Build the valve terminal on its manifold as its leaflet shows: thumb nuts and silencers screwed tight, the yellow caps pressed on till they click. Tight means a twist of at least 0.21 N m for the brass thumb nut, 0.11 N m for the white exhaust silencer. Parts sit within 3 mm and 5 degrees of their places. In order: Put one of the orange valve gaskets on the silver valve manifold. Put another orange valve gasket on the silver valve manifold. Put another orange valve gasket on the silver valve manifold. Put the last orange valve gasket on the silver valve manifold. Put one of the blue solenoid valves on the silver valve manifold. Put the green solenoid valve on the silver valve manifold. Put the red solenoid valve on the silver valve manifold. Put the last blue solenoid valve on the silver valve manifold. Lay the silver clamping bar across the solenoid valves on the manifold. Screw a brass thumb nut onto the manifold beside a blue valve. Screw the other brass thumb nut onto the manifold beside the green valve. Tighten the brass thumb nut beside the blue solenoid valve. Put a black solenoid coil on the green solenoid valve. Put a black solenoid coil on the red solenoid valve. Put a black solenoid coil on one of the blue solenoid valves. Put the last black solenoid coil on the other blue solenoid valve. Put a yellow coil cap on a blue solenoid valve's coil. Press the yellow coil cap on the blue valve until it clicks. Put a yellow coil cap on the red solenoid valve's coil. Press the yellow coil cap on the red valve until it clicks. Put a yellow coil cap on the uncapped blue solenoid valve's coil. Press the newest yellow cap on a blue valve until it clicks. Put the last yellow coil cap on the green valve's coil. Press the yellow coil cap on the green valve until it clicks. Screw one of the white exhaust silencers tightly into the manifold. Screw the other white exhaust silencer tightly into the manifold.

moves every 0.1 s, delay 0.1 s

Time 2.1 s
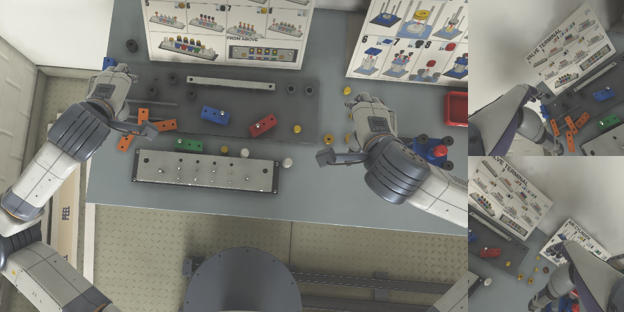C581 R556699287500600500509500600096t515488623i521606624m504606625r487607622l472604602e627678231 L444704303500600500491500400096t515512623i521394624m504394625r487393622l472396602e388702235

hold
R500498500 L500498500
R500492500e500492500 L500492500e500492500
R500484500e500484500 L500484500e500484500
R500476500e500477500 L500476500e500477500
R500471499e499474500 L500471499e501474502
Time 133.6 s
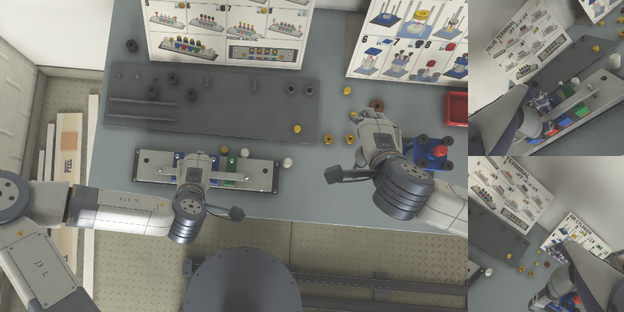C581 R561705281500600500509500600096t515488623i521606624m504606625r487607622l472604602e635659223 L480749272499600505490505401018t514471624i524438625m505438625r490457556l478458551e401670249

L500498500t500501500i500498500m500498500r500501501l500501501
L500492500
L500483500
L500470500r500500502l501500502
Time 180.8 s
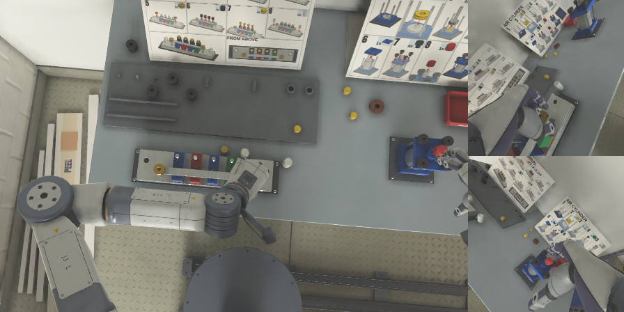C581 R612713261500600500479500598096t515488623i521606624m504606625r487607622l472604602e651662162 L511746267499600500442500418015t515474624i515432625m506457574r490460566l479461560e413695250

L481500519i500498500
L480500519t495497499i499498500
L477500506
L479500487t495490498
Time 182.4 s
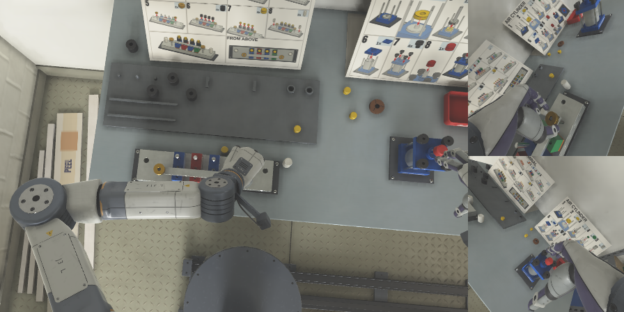C581 R612713261500600500479500598096t515488623i521606624m504606625r487607622l472604602e651662162 L506747274499600500442499418023t518482625i516433625m506457574r490460566l479461560e409693249

L501501483t499496499
L507500485t501499500e505503503
L508500492t502501500
hold
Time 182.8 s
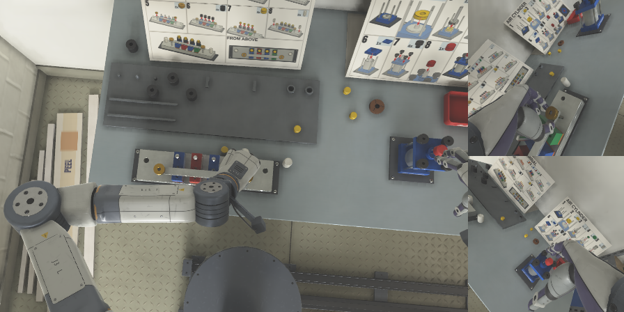C581 R612713261500600500479500598096t515488623i521606624m504606625r487607622l472604602e651662162 L505747270500600500442500418014t514473624i516432625m506457574r490460566l479461560e407694247

L501500500
Li499500500
hold
hold
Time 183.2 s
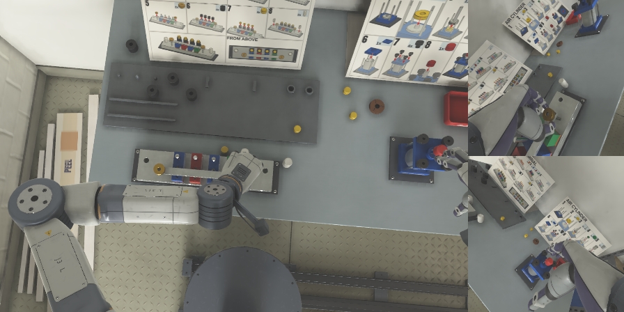C581 R612713262500600500479500598096t515488623i521606624m504606625r487607622l472604602e651662162 L506747270499600500442500418015t515474624i515432625m506457574r490460566l479461560e409694248

Lt500496500i500505500
hold
Li500501500
Lt500495499i501507498
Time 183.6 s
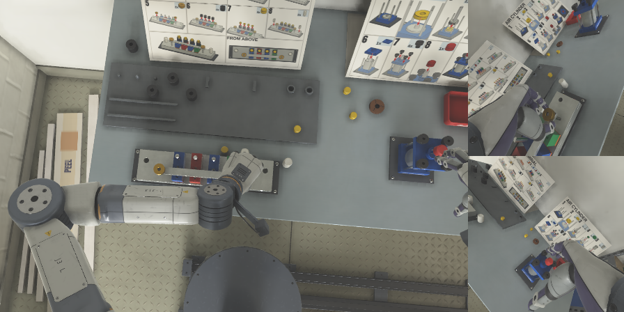C581 R612713262500600500479500598096t515488623i521606624m504606625r487607622l472604602e651662162 L506747270500600500442500418013t515473624i515433626m506457574r490460566l479461560e409694248

Lt502481494i504521493m500500497r500500498l500500498
Lt503469488i506533486r500500497
L500500500500502500500t504465485i506536483m500500497l501500497
L501500499500508500500t504465485m500500497r500500497
L501500499500515500500m500500497r500500497l501499497
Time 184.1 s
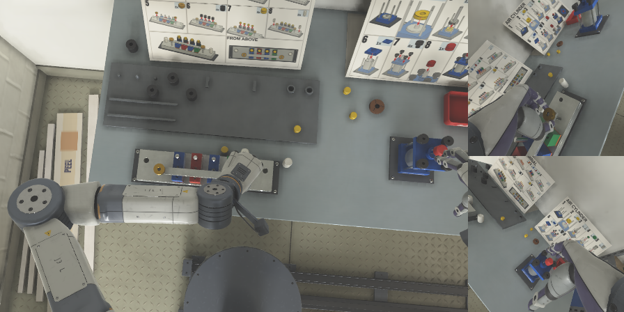C581 R612713262500600500479500598096t515488623i521606624m504606625r487607622l472604602e651662162 L506747270499600500442500419010t515470624i515435625m506456572r490460564l479461558e408694248

L501500498500520500500i506535483m500500497
L501500498500522500500t507466484m500500497r500500497l500500498
L500500499499522500500m500500497r500500497l500500498
L500500499499521499500
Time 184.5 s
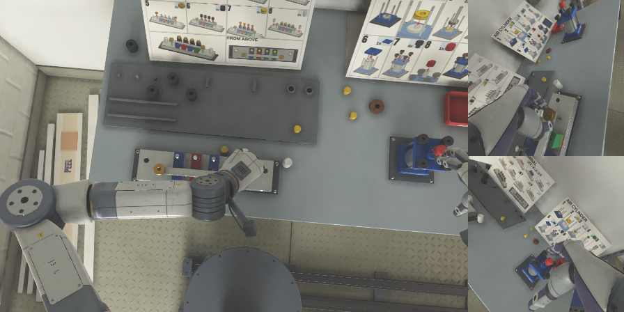C581 R612713262500600500479500598096t515488623i521606624m504606625r487607622l472604602e651662162 L506747270499600501425500434009t513470624i515435625m507456568r490460561l479460555e405690248

L501500498499521499500m500500497r500499498l500499498e496483503
L501500498500522500500
L501500498500522500500
L501500497500522500500m500499498r499499499l500499499
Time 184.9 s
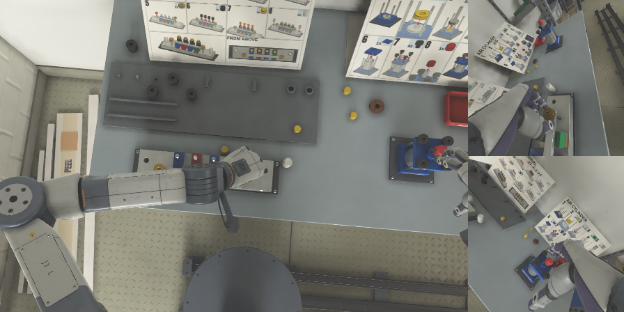C581 R612713262500600500479500598096t515488623i521606624m504606625r487607622l472604602e651662162 L506747270500600500410500457009t515470624i515435625m507456564r491459558l479459552e404684249

L500500497499521500500
L500500497499521500500
L500500497499522500500t505467485r500499499
L500500497500522500500
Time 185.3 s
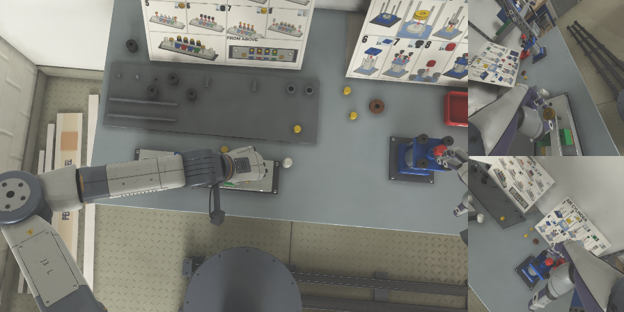C581 R612713262500600500479500598096t515488623i521606624m504606625r487607622l472604602e651662162 L506747270500600500401500484010t515470624i515435625m507455563r490459557l478458552e404679251

L500500497500522500500
L500500497499522501500
L500500497499522501500
L499500497499522501500
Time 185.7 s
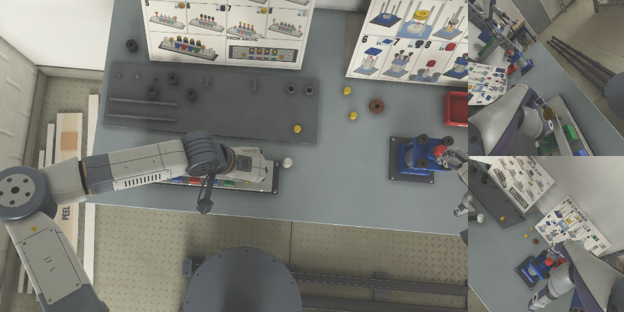C581 R612713262500600500479500598096t515488623i521606624m504606625r487607622l472604602e651662162 L507747270500600501401500512010t515470624i515435625m507455563r490458556l478458551e407679253

L499500497499521500500
L499500497499521500500
L499500497500522500500e514501508
L498500497500522501500
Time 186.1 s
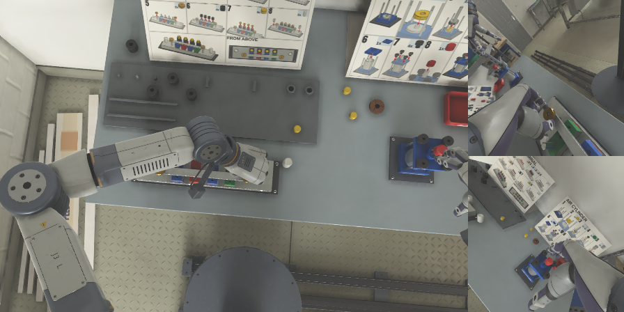C581 R612713262500600500479500598096t515488623i521606624m504606625r487607622l472604602e651662162 L507747270500600500408500539010t515470624i515435625m507455563r490458556l478458551e411681255

L498500497500522501500
L498500497499522501500
L498500497499522501500
L498500497499522501500
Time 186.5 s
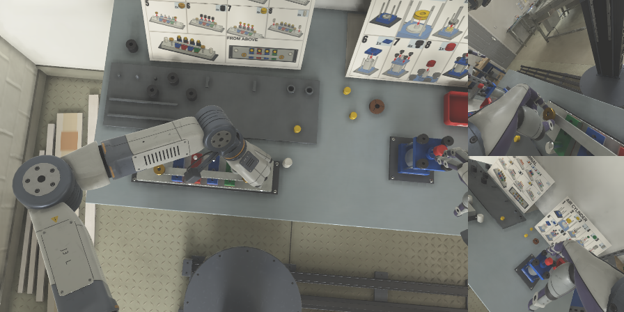C581 R612713262500600500479500598096t515488623i521606624m504606625r487607622l472604602e651662162 L507747270500600501423500563010t515470624i515435625m507455563r490458556l478458551e417681258

L498500497500522501500
L497500497500522501500
L497500497500522501500e519497508
L497500498499522501500
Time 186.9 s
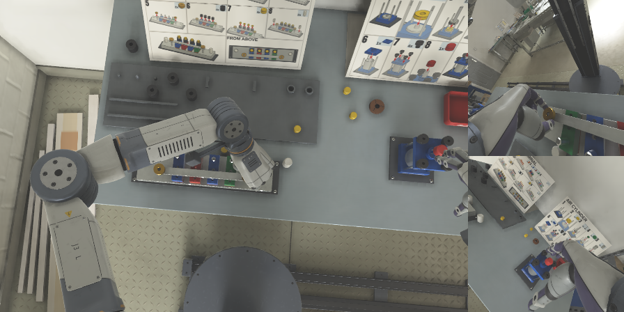C581 R612713262500600500479500598096t515488623i521606624m504606625r487607622l472604602e651662162 L507747270500600501443500582010t515470624i515435625m507455563r490458556l478458551e424682261

L497500498500522501500
L497500498500521501500
L497500498500522501500
L497500498499521501500
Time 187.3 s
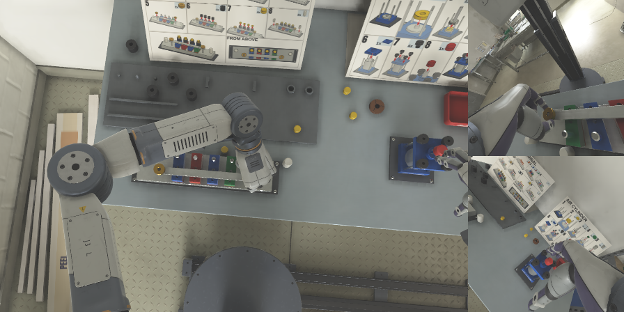C581 R612713262500600500479500598096t515488623i521606624m504606625r487607622l472604602e651662162 L507747270501600501468500595010t515470624i515435625m507455562r490458556l478458551e431682263

L496500498500514501500
hold
L496500499500502501500
hold
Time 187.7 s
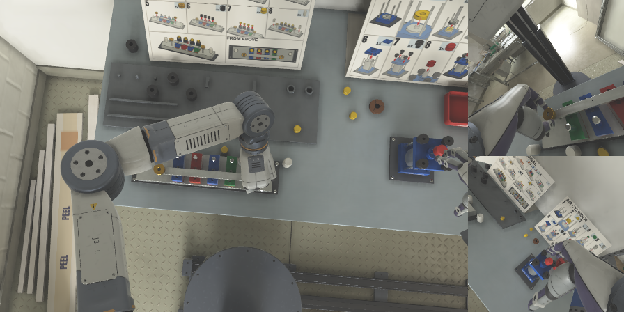C581 R612713262500600500479500598096t515488623i521606624m504606625r487607622l472604602e651662162 L508747270501600500487500599010t516470624i515435625m507455562r490458556l478458551e435682264

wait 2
L496499499t502482494i503519494
Lt499500500i500501500
Lt500502500i500498500
Lt500504500i500496500
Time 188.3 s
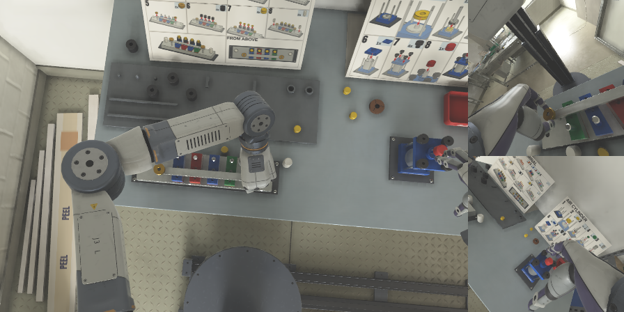C581 R612713262500600500479500598096t515488623i521606624m504606625r487607622l472604602e651662162 L507747270501600500487500599012t515471624i515434625m507455562r490458556l478458551e435682264

hold
hold
Lt501501500i500501500m500500501
Lt500501500i500501500m500501505r500501502l500502504
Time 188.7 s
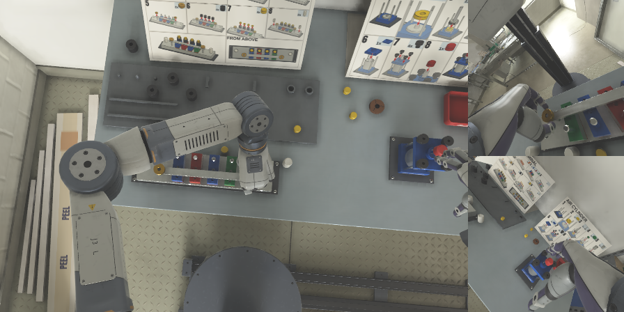C581 R612713261500600500479500598096t515488623i521606624m504606625r487607622l472604602e651662162 L506747270500600500487500599017t515475624i515431625m507455562r490458556l478458551e435682264

Lm500502507r500501506l500501503
L500500500500497500500i500499500m500501509r500501505l501503504
L500500500500493500500m500502504l501501505
L500500499500485500500m500500502r500500502e487498497
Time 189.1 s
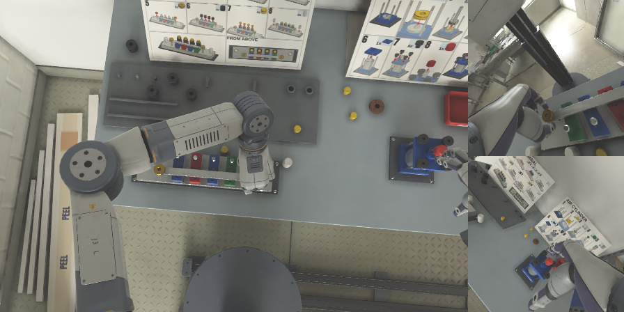C581 R612713261500600500479500598096t515488623i521606624m504606625r487607622l472604602e651662162 L507747270500600500487500599016t515476624i515431625m507457569r490459561l478460555e435682264

L500500499500476500500m500500502r500500502
L500499500500473500500r500500502
L500500500500478500500r500500502l500500501
L500500500500486500500m499499501r500500502
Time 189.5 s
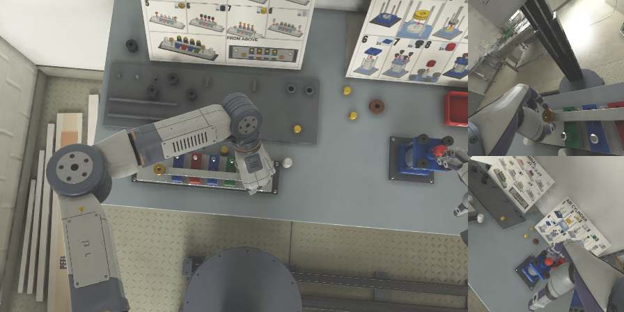C581 R612713261500600500479500598096t515488623i521606624m504606625r487607622l472604602e651662162 L507746269499600500461500592017t515476624i515430625m507458573r490459564l479461559e429682262

Lm499499501
hold
hold
hold
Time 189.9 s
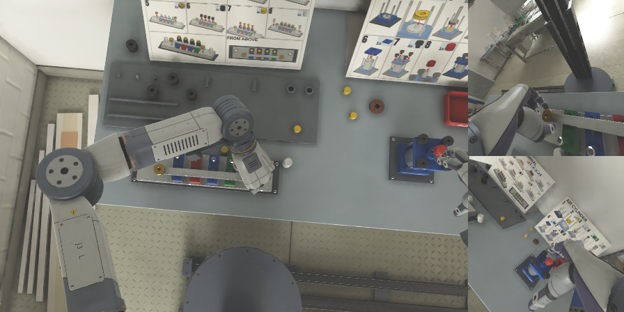C581 R612713261500600500479500598096t515488623i521606624m504606625r487607622l472604602e651662162 L507746269499600500450500586017t515476624i515430625m506457574r490459565l479461560e426682261

L500500500t500496501i500505500
hold
Lt500496500i500505500
Lt499500500i500506500
Lt501486496i502514496m500500499r500500499l500500499
Lt502472490i504526489m500500497r500500497l501500497
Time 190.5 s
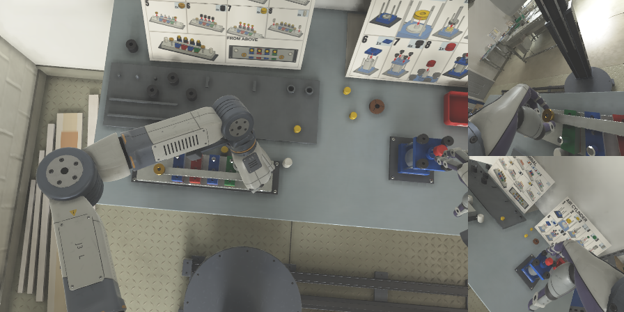C581 R612713261500600500479500598096t515488623i521606624m504606625r487607622l472604602e651662162 L507746269499600500450500586013t515474625i515434626m506457574r490459565l479461560e426682261

L500500500500501500500t505461483i507535482
L500500500500508500500i507534483m500500497r500500497
L500499500500515500500m500500497r500500497l501500497e513498505
L500499500500520500500m500500497
L500499500500522500500t503463483i507534483m500500497r500500497
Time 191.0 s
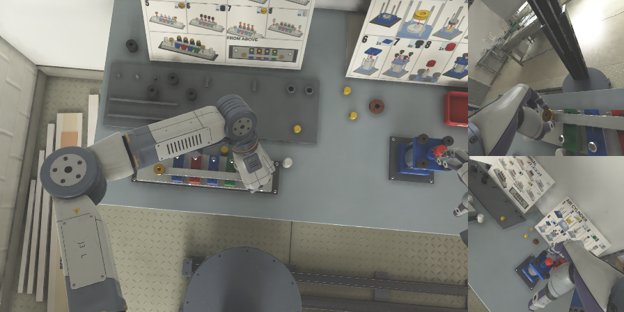C581 R612713261500600500479500598096t515488623i521606624m504606625r487607622l472604602e651662162 L507747269500600500458500591010t516471624i515436625m506457570r490459562l479461556e428682262

L500499500500522500500m500500497r500499497l500500498
L499499499500522500500e519495506
L499499499500522500500t500464483m500500497r500499498l500499498
L499499499500521500500
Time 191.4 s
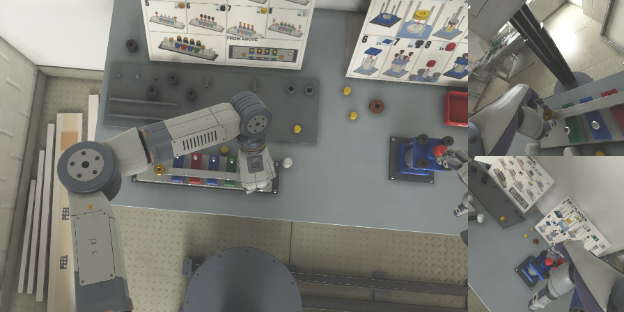C581 R612713262500600500479500598096t515488623i521606624m504606625r487607622l472604602e651662162 L507747270500600500485500599010t518471624i515436625m506457566r490459558l479461553e435681264

L499499500500516500500m500499498r499499498
L499499499500512500500
L499499499500508501500t499464484i507535483m500499499r499499499l500499499
L500499499500508501500
